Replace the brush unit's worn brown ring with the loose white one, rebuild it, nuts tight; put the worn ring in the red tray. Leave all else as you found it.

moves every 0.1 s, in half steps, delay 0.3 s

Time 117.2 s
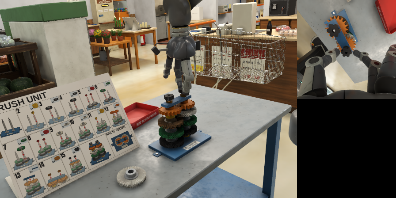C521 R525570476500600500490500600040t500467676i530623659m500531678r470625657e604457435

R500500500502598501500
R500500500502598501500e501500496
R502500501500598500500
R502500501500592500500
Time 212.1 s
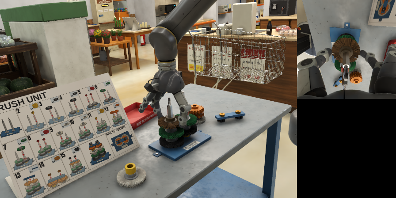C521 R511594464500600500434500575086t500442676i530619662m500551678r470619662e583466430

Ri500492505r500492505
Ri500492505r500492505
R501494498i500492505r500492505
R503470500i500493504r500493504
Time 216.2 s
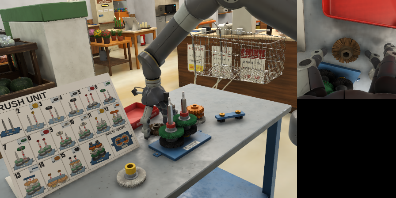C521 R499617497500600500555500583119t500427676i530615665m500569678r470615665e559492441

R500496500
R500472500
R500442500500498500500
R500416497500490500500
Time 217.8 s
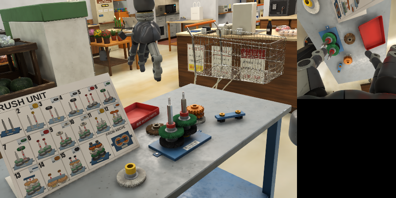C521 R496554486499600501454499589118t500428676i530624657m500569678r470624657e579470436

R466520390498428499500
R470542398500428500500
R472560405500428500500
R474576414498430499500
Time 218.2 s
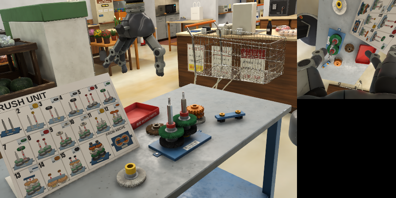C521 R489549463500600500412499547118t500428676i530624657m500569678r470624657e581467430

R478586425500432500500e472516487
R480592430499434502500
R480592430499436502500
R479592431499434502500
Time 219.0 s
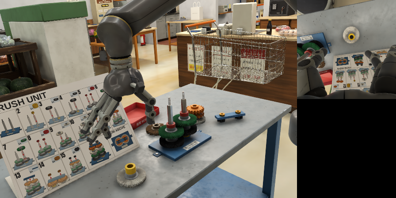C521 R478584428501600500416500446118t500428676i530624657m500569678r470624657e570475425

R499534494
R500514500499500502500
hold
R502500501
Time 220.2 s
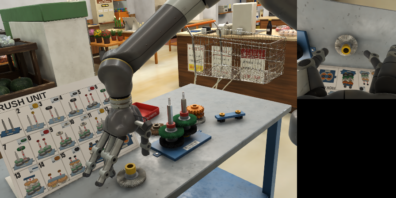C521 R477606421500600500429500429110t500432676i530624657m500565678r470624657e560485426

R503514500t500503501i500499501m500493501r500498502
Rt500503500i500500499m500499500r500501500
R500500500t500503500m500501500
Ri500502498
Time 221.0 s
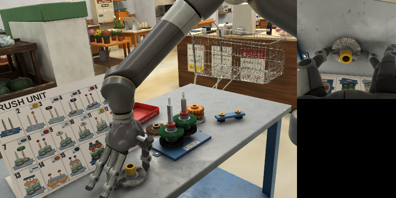C521 R477617421500600500429500429102t500436676i530621661m500561678r470624657e556490427

Rm500488500
Rt500508500m500490500
Rt500496500i500502498m500496500
Rt500499500i500500499m500490499r500499501
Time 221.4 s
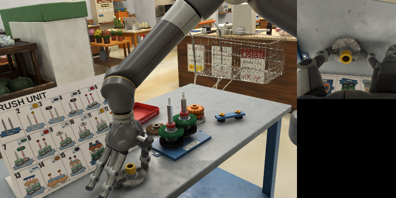C521 R477617421500600500429500429088t500443676i530623659m500554678r470624658e556490427

Rt500504500i500496503m500485499r500495504
Rt500508500i500493506m500486499r500491507
Rt500512500i500493505m500485499r500491507
Rt500513500i500495503m500485499r500492506
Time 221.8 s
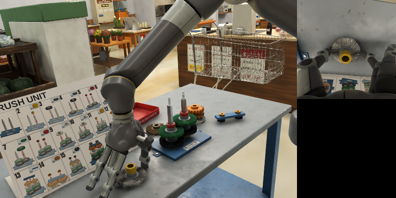C521 R477617421500600500429500429087t500442676i530621660m500552678r470623659e556490427

Ri500496503r500492505
Ri500493504r500492505
Rt500511499i500493504r500492505
Ri500496502m500484498r500492505
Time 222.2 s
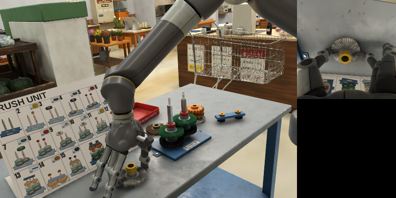C521 R477617421500600500429500429085t500442676i530610668m500550678r470612667e556490426

R500486500i500495502r500493504
R500460500t500510500i500495503r500496502
R506434508500508500500
R516416518500522500500i500495502r500498501
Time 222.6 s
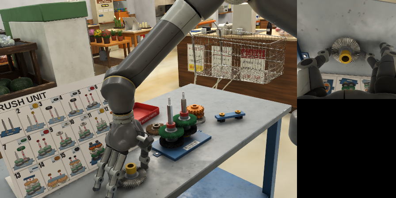C521 R477617421500600500429500429085t500443676i530604672m500551678r470602673e556490427

R527410533500540500500t500511500i500498501r500498501
R539412544500556500500
R545414552498564499500i500497501
R547414556500566497500i500498501r500498500
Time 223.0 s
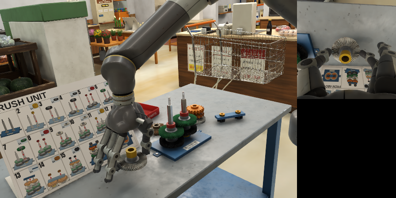C521 R479602424499600500422499438085t500442676i530598675m500550678r470599675e562483426

R547414556500566497500
R547416554498568499500i500499500r500498501
R550420559500570497500
R555428566500574497500
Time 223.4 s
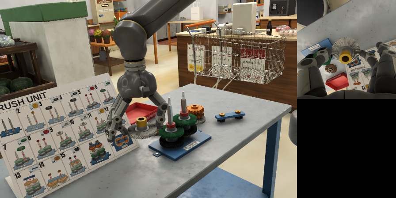C521 R489583436499600500402499482085t500443676i530596676m500550678r470597676e575470426

R558450571500576497500
R565476579501578498500
R559498574500568500500
R544510554498548499500
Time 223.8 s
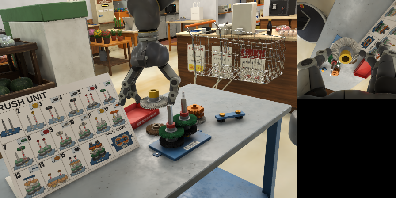C521 R500566449499600500407499536085t500442676i530594676m500550678r470596676e588462425

R527512530500528497500
hold
R502502501
hold
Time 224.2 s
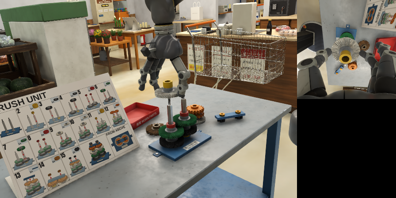C521 R511566463500600499432500573085t500442676i530594676m500550678r470595676e595459426

hold
R500498500
hold
hold
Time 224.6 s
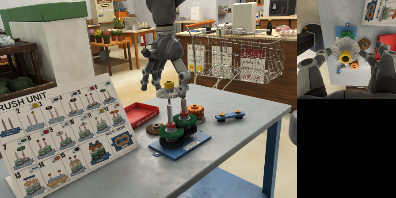C521 R512567463500600500434500575085t500442676i530594676m500550678r470595676e594459426

R500498500
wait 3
R499524502
R499546504
R499548504
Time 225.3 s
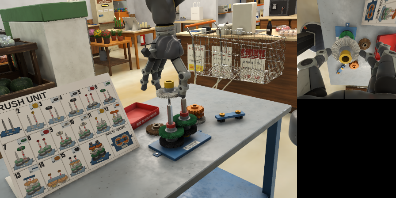C521 R512567463500600500434500575085t500442676i530594676m500550678r470595676e595459426

R499538502
R501530498e487506497
R501532498
R500536500
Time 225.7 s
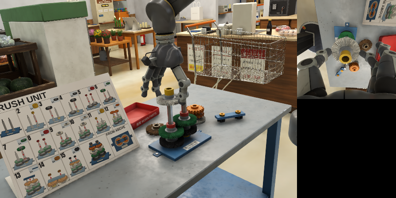C521 R511574464501600500434501575085t500442676i530594676m500550678r470595676e591461427

R500542500
R500544500
R501544498
R501540498
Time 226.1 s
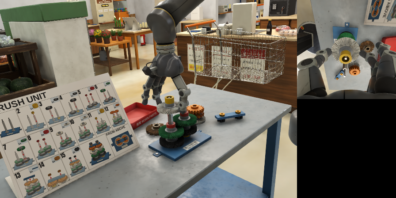C521 R511582464500600500434500575085t500443676i530594676m500551678r470595676e588463428

R502536501
R502520501
R500506500
hold
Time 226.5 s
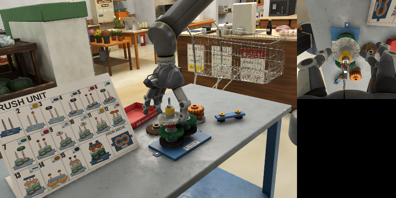C521 R511591464500600500434500575085t500443676i530594676m500551678r470595676e584465429

hold
hold
hold
hold
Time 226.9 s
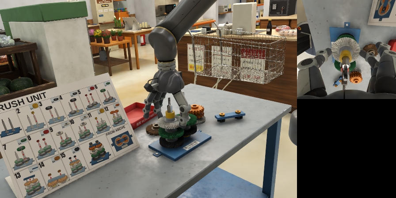C521 R511594464500600500434500575085t500443676i530594676m500551678r470595676e583466430

R500502500
hold
hold
Rt500508499m500487499
Rt500503500m500496500
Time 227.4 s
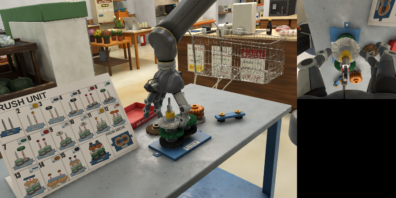C521 R511594464500600500434500575085t500443676i530594676m500551678r470595676e583466430

Rt500499500m500501500
Rt500498501m500502500
Rt500497501m500503500
Rt500496501m500504500
Rt500486500i500514493m500516500r500514492
Rt500486500i500520489m500516500r500517490
Rt500489499i500522486m500512500r500517490
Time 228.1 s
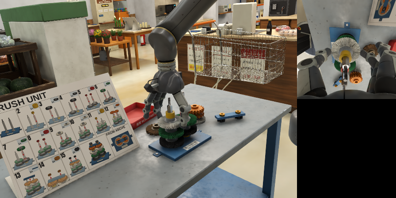C521 R511594464500600500434500575089t500441676i530594676m500553678r470595676e583466430

Rt500496499i500516489r500516489
Rt500500499i500511491r500513490
Rt500502499i500507494r500510492
hold
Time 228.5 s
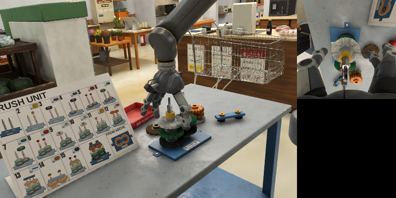C521 R511594464500600500434500575115t500429677i530609669m500567678r470608669e583466430

hold
R502496501
R502472501i500501499
R501444498
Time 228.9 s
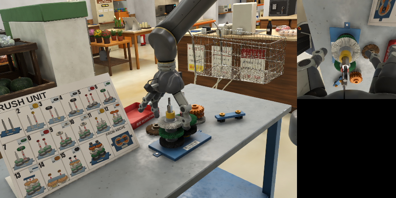C521 R511594464500600500434500575118t500428676i530623658m500569678r470624658e583466430

R501422498
R500412500
R499410502
R503412505500500500500
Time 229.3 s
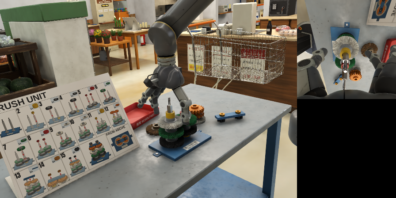C521 R511588464500600500434500575117t500429676i530624657m500569678r470625657e586464429

R517426527500498500500
R533446555498496499500
R548476580498494499500
R555500594500492500500
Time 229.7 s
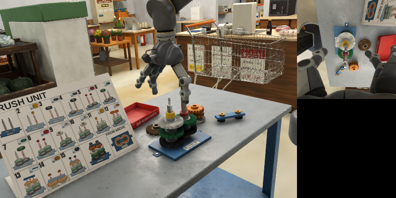C521 R512569464499600500434499575117t500429676i530625657m500569678r470625657e594459426

R556522595501492498500
R556540592501492498500
R551558586500492500500
R549568582500492500500
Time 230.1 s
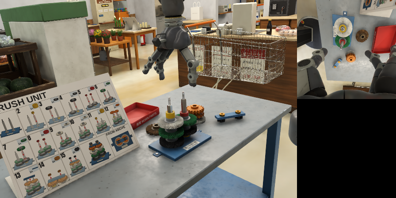C521 R521562480499600500430499572117t500429676i530625657m500569678r470625657e599458429

R548572578500492500500
R543572574502492501500
R534572559503494500500
R524570537503496500500e476526532
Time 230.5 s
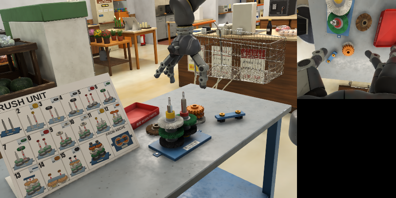C521 R533574500500600499426500567117t500429676i530625657m500569678r470625657e597461438

R512554517e480518518
R503532505
R500514500
hold
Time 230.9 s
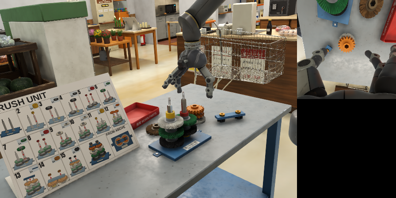C521 R540590513500600500422500563117t500429676i530625657m500569678r470625657e592467448

hold
hold
hold
hold
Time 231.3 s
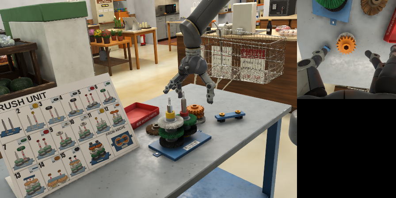C521 R541595513500600500422500563117t500429676i530625657m500569678r470625657e590468450

R500522500t500505500m500495500
R500548500
R500566500m500495500
R500570500t500503500m500496500
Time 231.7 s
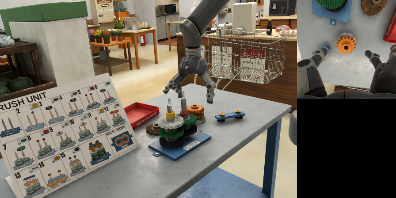C521 R540595513500600501422499563117t500429676i530625657m500569678r470625657e590468449

R500564500
R500556500t500502500
R500542500t500500501i500499501m500496500
R501528498t500504501i500497503m500491501r500498502
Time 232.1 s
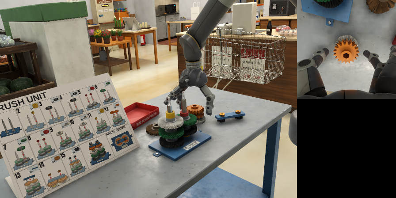C521 R540609513500600500422500563107t500433676i530625657m500563678r470625657e586473454

R501512498t500501500i500500501m500498500r500500499
R500504500t500502500m500503500
Ri500501499r500502498
Rm500505500r500505496
